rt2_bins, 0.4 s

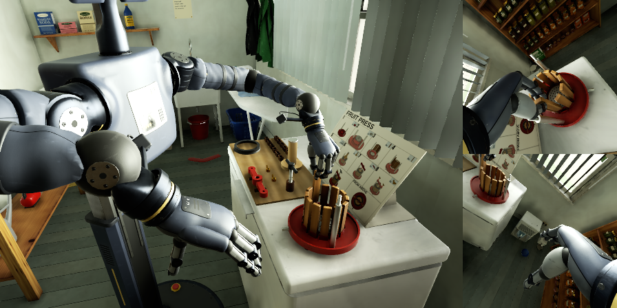R 430 -311 326, 0 0 -100, 87 50 0, 96, tips 15 -12 123, 21 106 124, 4 106 125, -13 107 122, -28 104 102. L 544 210 194, 1 -1 -100, -64 77 -1, 5, tips 15 -36 124, 23 -55 125, 6 -56 125, -10 -43 56, -22 -42 51. Base. Camera 579 -576 667, -33 82 -46, 93 35 -5

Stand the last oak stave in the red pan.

0 128 128 128 128 128 128 0 128 128 128 128 128 128 128 128 128 128 128 128 128 128 128 128 128 111 128 128 126 255 128 128 128 128 128 128 128 128 128 128 128 128 128 128 128 128 128 128
